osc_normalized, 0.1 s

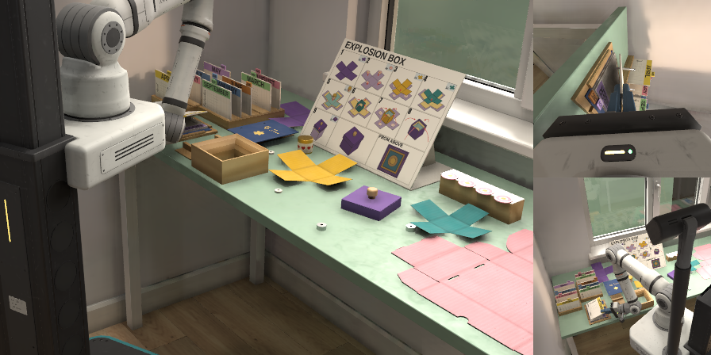R 477 128 25, 75 61 -26, 12 26 96, 3. Base. Camera -1118 -1030 713, 81 43 -40, 47 -88 3

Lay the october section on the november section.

[0.002, -0.001, -0.005, 0.000, 0.000, 0.000, 1.00, 0.000, 0.000, 0.000]
